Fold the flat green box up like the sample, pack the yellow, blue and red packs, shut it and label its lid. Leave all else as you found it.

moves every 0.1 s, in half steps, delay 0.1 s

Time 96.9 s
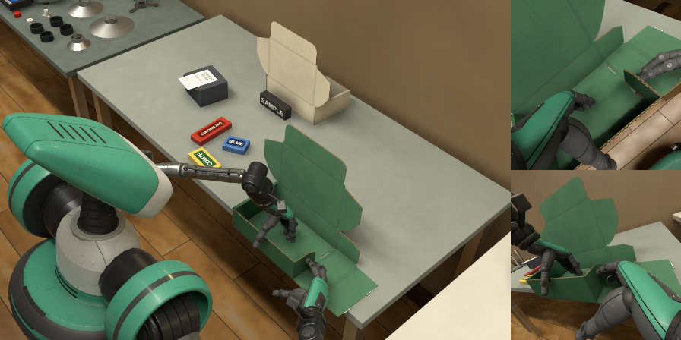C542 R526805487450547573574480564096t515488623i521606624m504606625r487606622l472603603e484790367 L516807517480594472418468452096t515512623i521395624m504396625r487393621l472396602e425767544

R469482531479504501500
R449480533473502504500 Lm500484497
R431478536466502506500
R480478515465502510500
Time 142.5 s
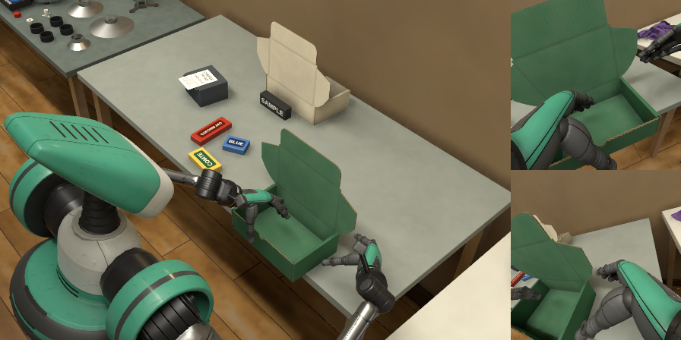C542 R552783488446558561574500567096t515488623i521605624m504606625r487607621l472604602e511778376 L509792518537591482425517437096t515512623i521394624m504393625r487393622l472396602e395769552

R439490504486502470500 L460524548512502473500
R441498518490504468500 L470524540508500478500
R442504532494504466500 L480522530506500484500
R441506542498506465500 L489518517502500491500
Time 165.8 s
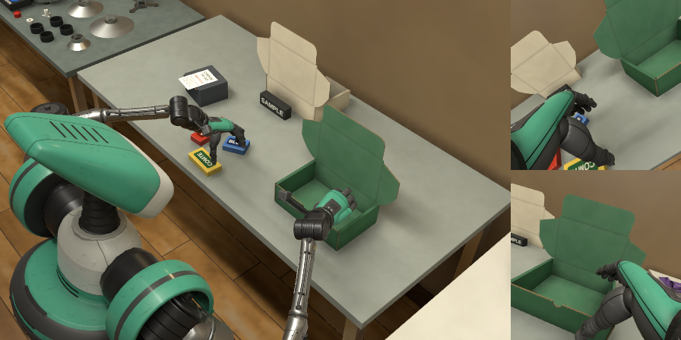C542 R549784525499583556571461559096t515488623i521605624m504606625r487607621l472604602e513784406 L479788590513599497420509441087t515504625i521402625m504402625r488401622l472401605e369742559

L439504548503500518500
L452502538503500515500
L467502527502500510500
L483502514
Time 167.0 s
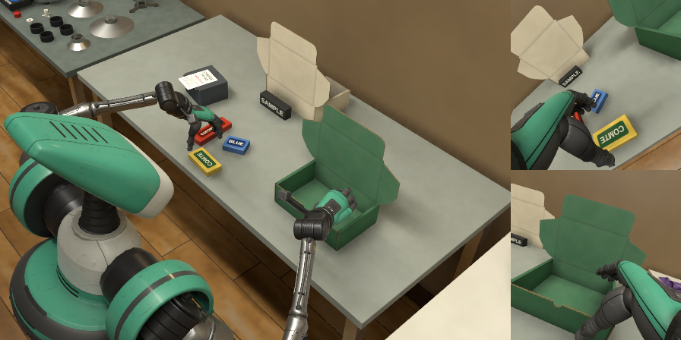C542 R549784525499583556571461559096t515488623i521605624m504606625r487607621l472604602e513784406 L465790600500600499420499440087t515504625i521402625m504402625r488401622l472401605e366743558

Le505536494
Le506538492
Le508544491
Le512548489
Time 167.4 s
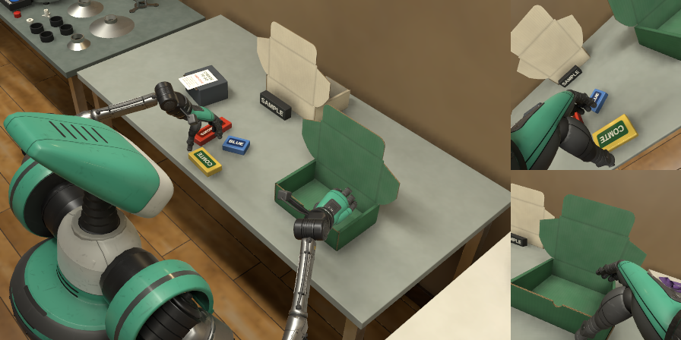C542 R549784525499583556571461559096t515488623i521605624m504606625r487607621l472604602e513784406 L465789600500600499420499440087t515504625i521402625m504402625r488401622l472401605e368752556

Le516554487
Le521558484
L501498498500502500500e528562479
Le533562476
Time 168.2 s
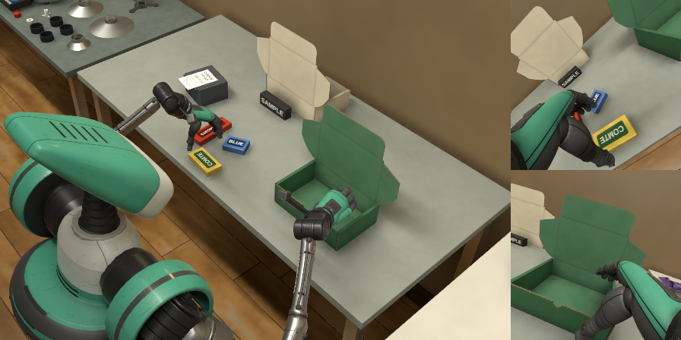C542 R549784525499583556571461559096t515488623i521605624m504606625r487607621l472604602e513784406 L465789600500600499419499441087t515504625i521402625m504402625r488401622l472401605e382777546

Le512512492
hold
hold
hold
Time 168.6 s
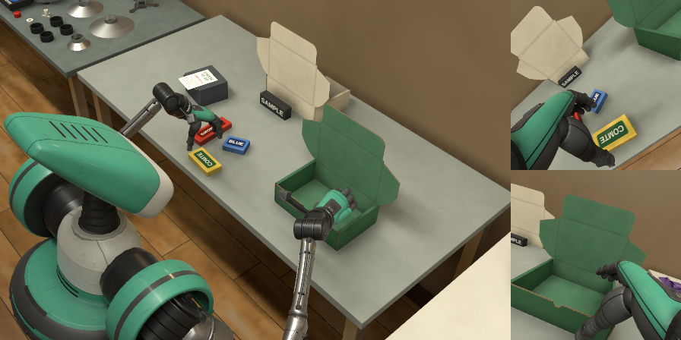C542 R549784525499583556571461559096t515488623i521605624m504606625r487607621l472604602e513784406 L465790600500600499419499441087t515504625i521402625m504402625r488401622l472401605e383779545

L500508500501500498500
L500520500
L500538500
L502550501
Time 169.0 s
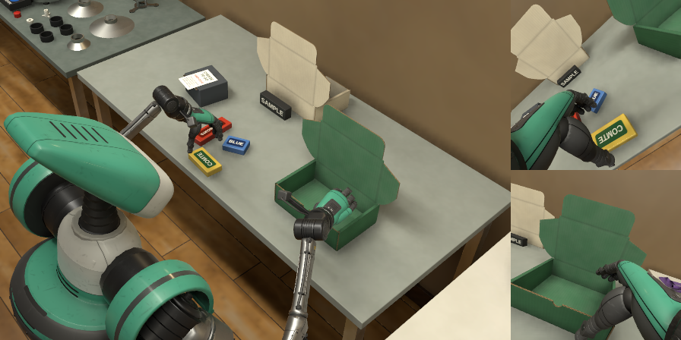C542 R549784525499583556571461559096t515488623i521605624m504606625r487607621l472604602e513784406 L465794601500600500419500441087t515504625i521402625m504402625r488401622l472401605e382780544

L502556501
L499554502
L499544502
L500534500
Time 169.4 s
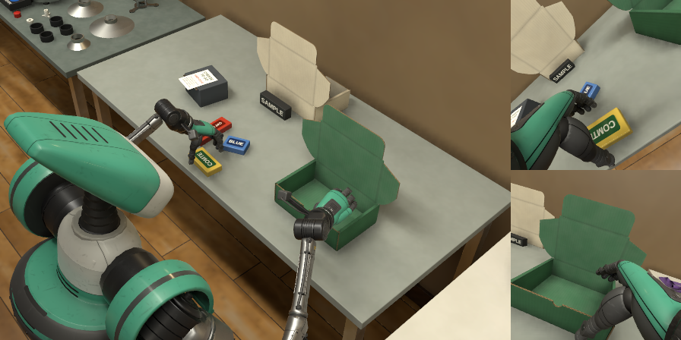C542 R549784525499583556571461559096t515488623i521605624m504606625r487607621l472604602e513784406 L465805601500600500419500441087t515504625i521402625m504402625r488401622l472401605e381783541

L500530500
L500530500
L500518500
hold
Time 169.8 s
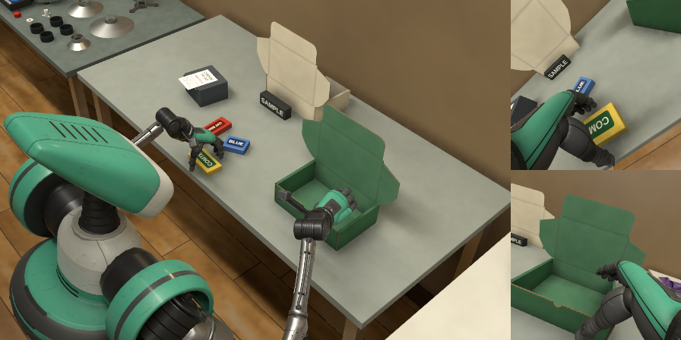C542 R549784525499583556571461559096t515488623i521605624m504606625r487607621l472604602e513784406 L465811601500600500419500441087t515504625i521402625m504402625r488401622l472401605e380785539

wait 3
Lt500497500i500505500m500505500r500504500l500502501
hold
Lt500497500i500505500m500505500r500505500
Lt500497500i500505500m500505500r500505500l500502501
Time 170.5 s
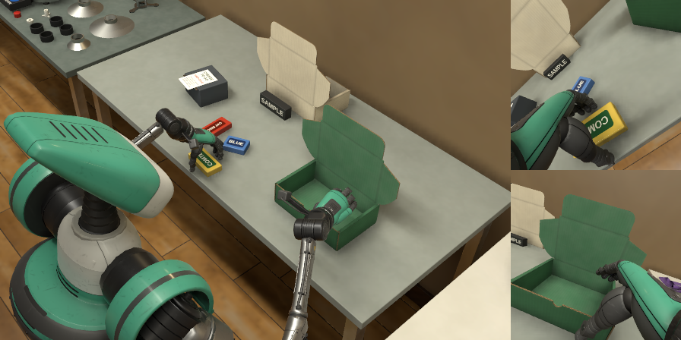C542 R549784525499583556571461559096t515488623i521605624m504606625r487607621l472604602e513784406 L465811601500600500419500441080t515502625i521407625m504406625r488404622l472403606e380785539

Li500505500m500505500r500505500l500503501
Lt500497500i500505500m500505500r500505500
Li500505500m500505500r500505500l500503501
Lt500498499i500505500m500505500r500505500l500505502
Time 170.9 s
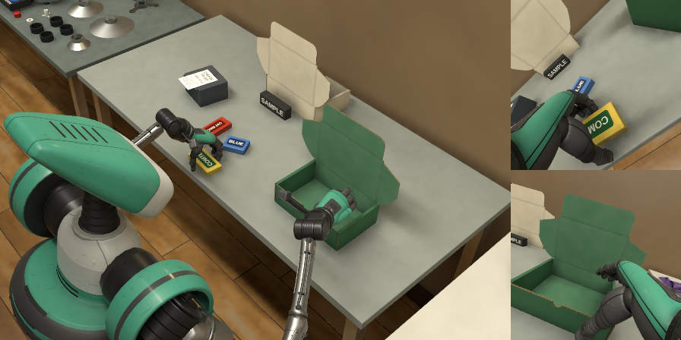C542 R549784525499583556571461559096t515488623i521605624m504606625r487607621l472604602e513784406 L465811601500600500419500441071t515498625i521413625m504412625r488411622l472406607e380785539

Lt500498499i500505500m500505500r500505500l501510502
Lt500497500i501505500m500505500r500505500
Lt500495500i501505500m500505500r500505500l500506500
Lt500494500i500505500m500505500r500505500l500504500
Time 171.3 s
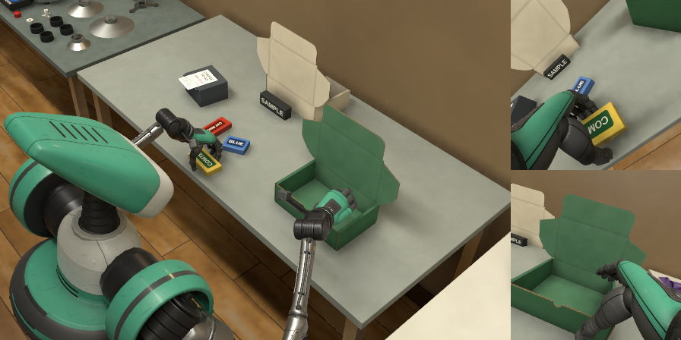C542 R549784525499583556571461559096t515488623i521605624m504606625r487607621l472604602e513784406 L465811601500600500419500441062t515496624i521418625m504418625r488417622l473416609e380785539

Li500505500m500505500r500505500l500505500
Lt500495500i500505500m500505500r500505500l500505500
Lt500495500i500505500m500505500r500505500l500505500
Lt500496500i500501500m500501500r500506500l500505500
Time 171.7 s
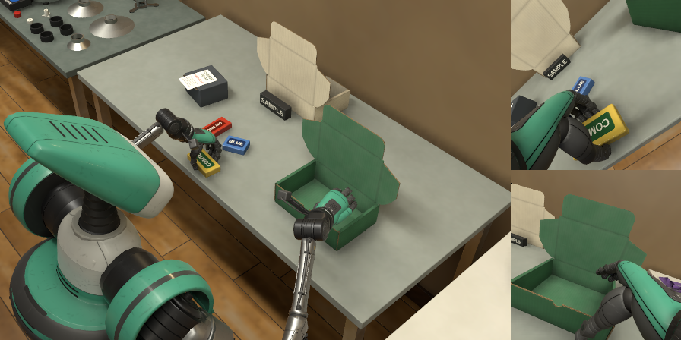C542 R549784525499583556571461559096t515488623i521605624m504606625r487607621l472604602e513784406 L465811601500600500419500441053t515491624i521423625m504423626r488423622l473422609e380785539

Lt500491500i500502500
Lt500485499i500505499m500502499r500501500
R497498500498496499500 Lt500485499r500502499
R490498502498490496500 Lt500484499i500508499m500505499l500502500
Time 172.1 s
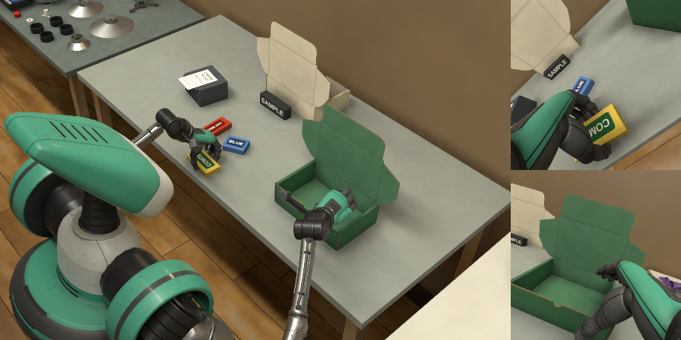C542 R549784525499583556570461559096t515488623i521605624m504606625r487607621l472604602e514783406 L465811601500600500419500441051t515490624i521424625m504423626r487424622l473426609e380785539

R483498504497484495500
R476496506492478494500 Lr500502500
R471494510491472492500 L498492499
R469494513491466490500 L498478499
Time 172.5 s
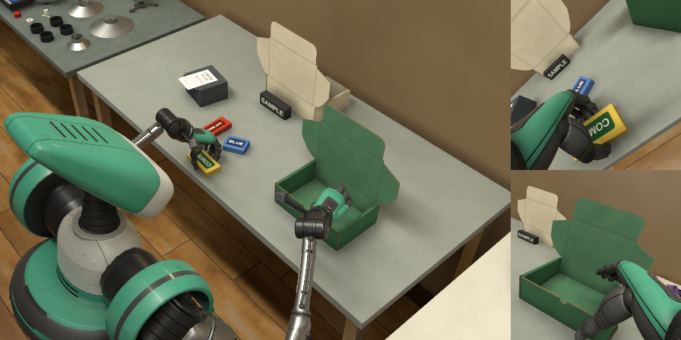C542 R545784527495585552560461570096t515488623i521605624m504606625r487607621l472604602e517780406 L465811601500600500419500441050t516489625i521424626m504424626r487424622l473427609e380784539

R466494513491464490500 L500456500
R465494510491466490500 L500434500
R465494510489466491500 L498422499
R464494512489466491500 L498414499
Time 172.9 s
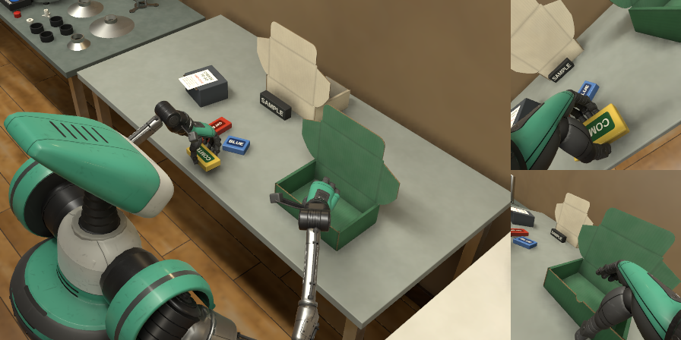C542 R537783529490590543536463586096t515488623i521605624m504606625r487607621l472604602e521775408 L465801601500600500419500441050t516489625i521424626m504424626r487424622l473427609e381781542

R463494513491466490500 L494418492502502501500
R464494512489464488500 L483428483502506501500
R464494512489464488500 L472446471500508500500t499485498
R463494513491466490500 L464462462498512499500
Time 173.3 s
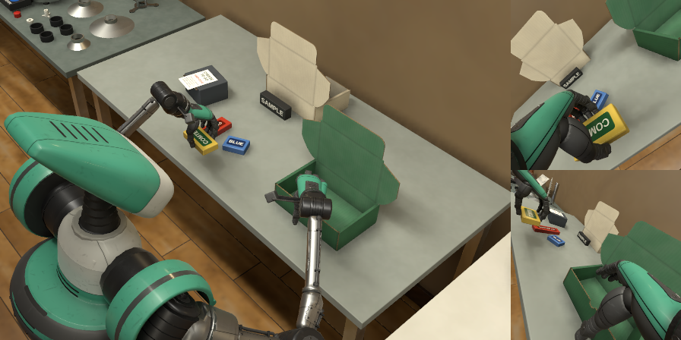C542 R529782531488594532509468594096t515488623i521605624m504606625r487607621l472604602e523770415 L463784598500600501418500443050t516489625i521424626m504424626r487424622l473427609e380777546

R463494513489466491500 L464476459500512500500
R464494512489466491500 L468484466500510500500
R464494512491466490500 L478492476499508502500
R464494512491466490500
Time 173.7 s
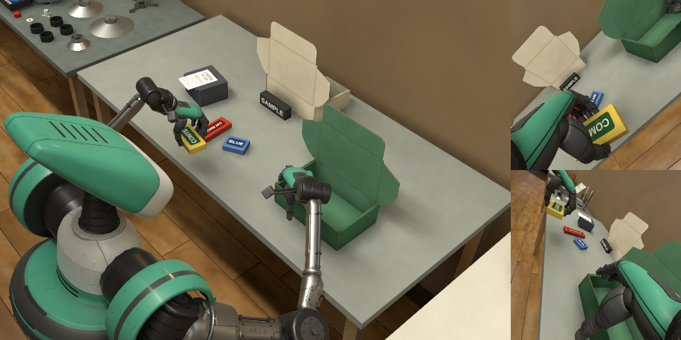C542 R521781534488597522482476595096t515488623i521605624m504606625r487607621l472604602e524766423 L456780591501600501414501450050t515489624i521424626m504424626r487424622l473427609e374778544

R463494513489466488500
R463496513489466488500
R463494513489466491500
R464494512489466491500
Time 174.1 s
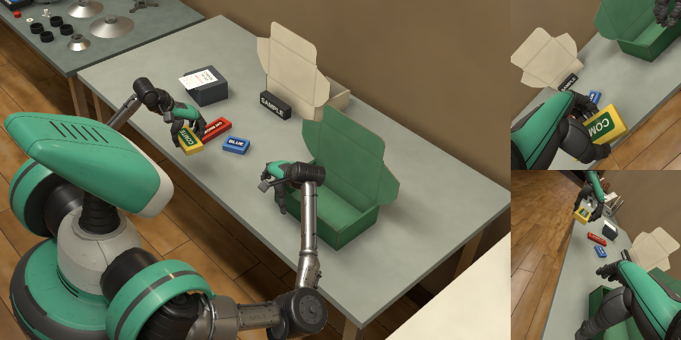C542 R513781536492599511456486589096t515488623i521605624m504606625r487607621l472604602e522761433 L455780590500600501413500451050t515489624i521424626m504424626r487424622l473427609e374778544

R464494512491466490500
R465496510491468490500
R472496508491474492500
R479496506494482495500
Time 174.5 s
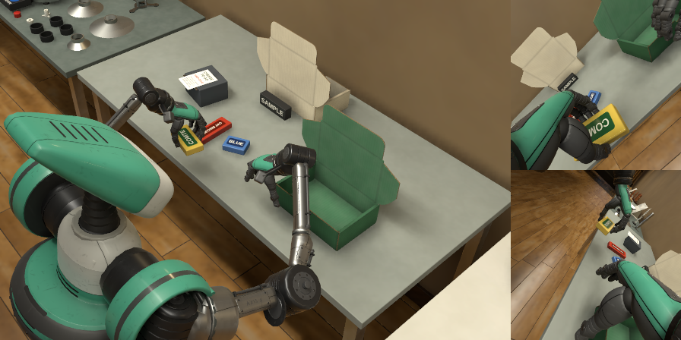C542 R506780539498600502434497575096t515488623i521605624m504606625r487607621l472604602e519756443 L455780590500600500413500451050t515489624i521424626m504424626r487424622l473427609e374778544

R486498504498488496500
R494498501
hold
hold
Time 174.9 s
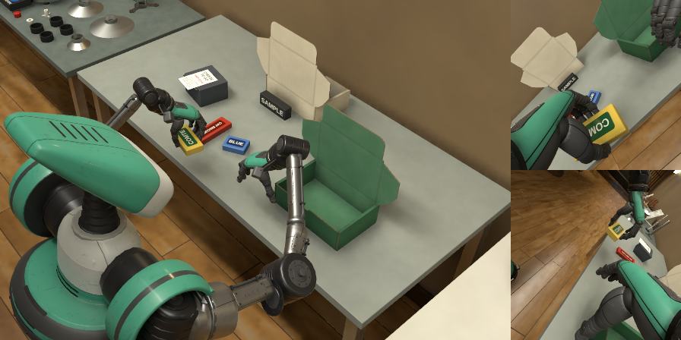C542 R503779539500600501429500570096t515488623i521605624m504606625r487607621l472604602e518755445 L455780590500600500413500451050t515489624i521424626m504424626r487424622l473427609e374778544

hold
B500502500
B502509500
B505518500
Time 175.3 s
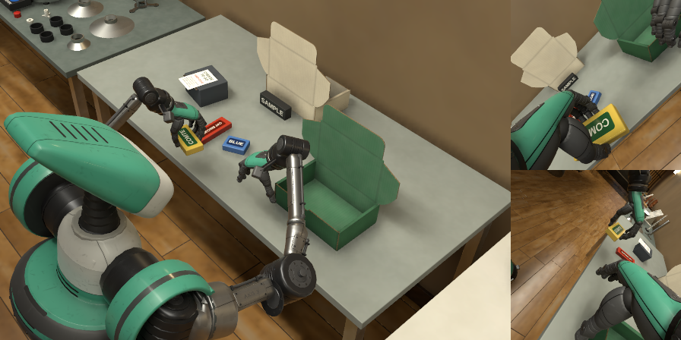C542 R503779540500600501429499570096t515488623i521605624m504606625r487607621l472604602e518755446 L455779591500600501413500451050t515489624i521424626m504424626r487424622l473427609e373778545

R496500505497500500500 B508527500
R496502507 B511536500
B513544500
B515550500
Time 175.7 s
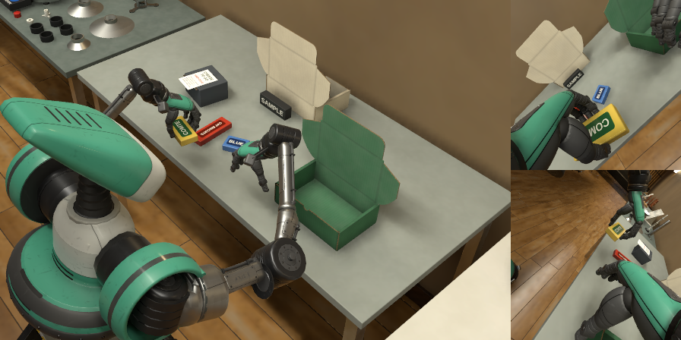C542 R497779555500600500429500570096t515488623i521605624m504606625r487607621l472604602e511755461 L449779605500600501413500451050t515489624i521424626m504424626r487424622l473427609e367778559

B517556499
B518560499
B518563500
B519565500
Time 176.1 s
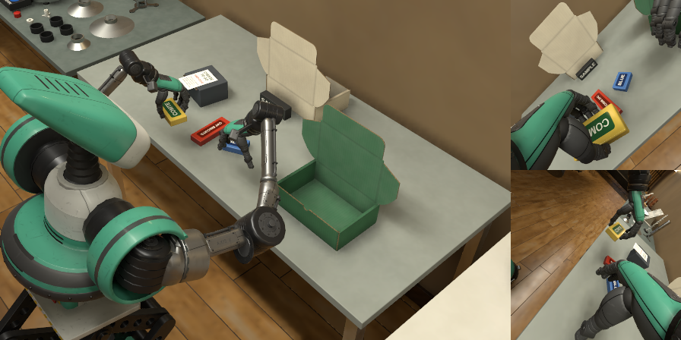C542 R486779579500600500429500571096t515488623i521605624m504606625r487607621l472604602e501755485 L438780630500600500413500451050t515489624i521424626m504424626r487424622l473427609e356778584

B519566500
B519564500
B518562500
B517558499
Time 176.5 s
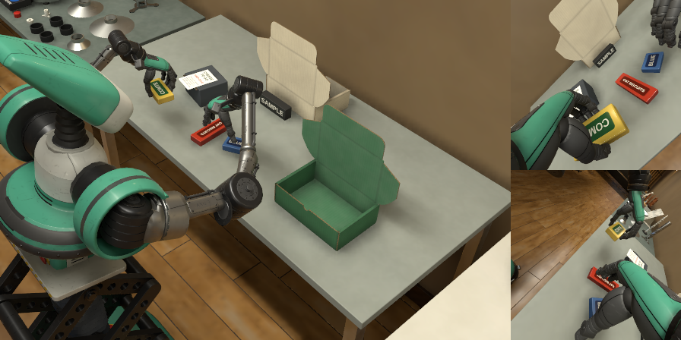C542 R474779607500600500429500571096t515488623i521605624m504606625r487607621l472604602e489755512 L426780657500600500413500451050t515489624i521424626m504424626r487424622l473427609e345778611

Lt498485499i499508499r501503499 B516553499
B514546500
B511539500
B509531500
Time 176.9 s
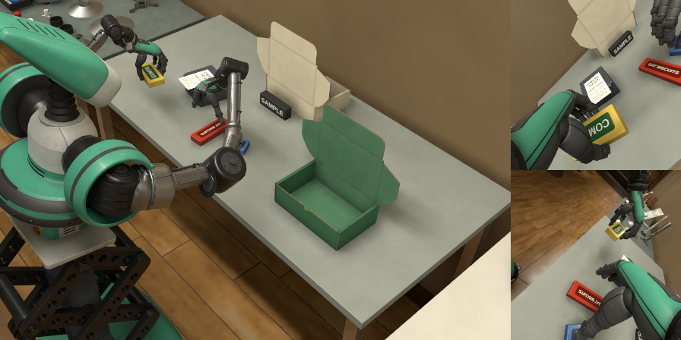C542 R466780627500600499429500571096t515488623i521605624m504606625r487607621l472604602e481755532 L418780678500600500413500451051t514490625i521424626m504424626r488424622l473427609e336778631

B507523500
Lt501485498r500502500 B504514500
hold
hold
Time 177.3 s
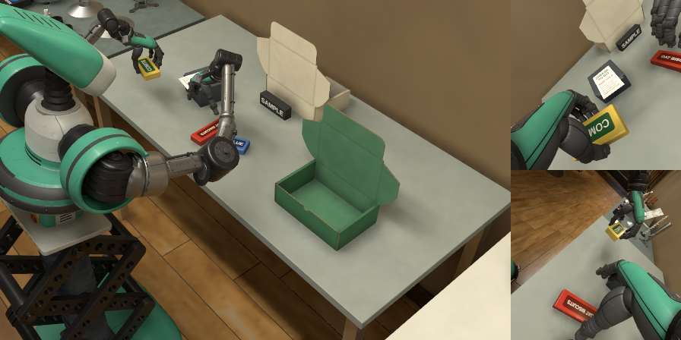C542 R463780633500600499429500571096t515488623i521605624m504606625r487607621l472604602e478755539 L415780684500600500413500451050t514489624i521424626m504424626r488423622l473427609e334778638

hold
hold
hold
hold
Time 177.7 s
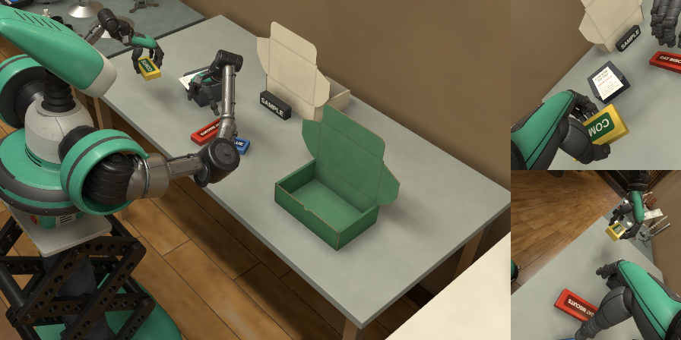C542 R463779632500600500429500571096t515488623i521605624m504606625r487607621l472604602e478755538 L415780683500600500413500451050t514489624i521424626m504424626r488423622l473427609e334778637

hold
hold
R505506504t500505501i500496501m500496500r500496500l500493505
R507516511t500506502i500495501m500490500r500490500
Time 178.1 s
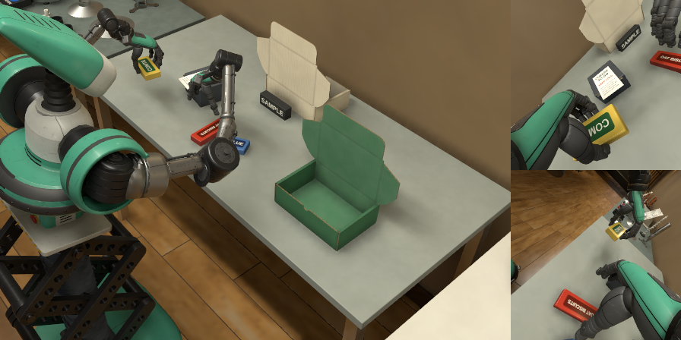C542 R464780633500600500429500571096t515488623i521604625m504606625r487606622l472603603e478755539 L415779683500600501413500451050t514489624i521424626m504424626r488423622l473427609e334778637

R509524518t500507501i500496500m500490500r500494500
R512528520t500505501i500500499m500495500r500495500l501500500
R512526517m500497500r500497500l500499501
R508520512501498498500t500502500m500499500
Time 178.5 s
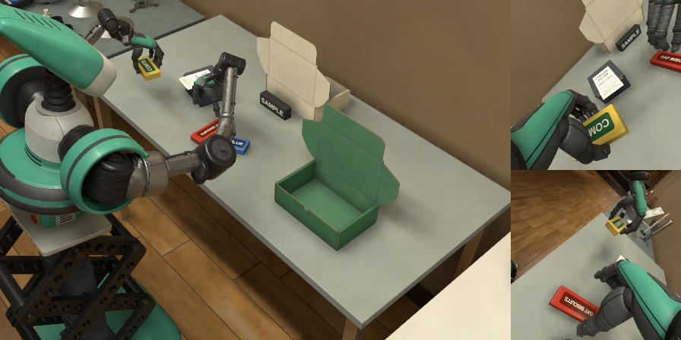C542 R466786637500600500429500571085t515496625i521595627m504597625r487598622l472598605e475755542 L415780683500600500413500451050t514489624i521424626m504424626r488423622l473427609e334778637

R503510505i500504498l500499500
Ri500504498l500499500
Rt500501500i500507498m500499500
Rt500505501i500505499m500498500
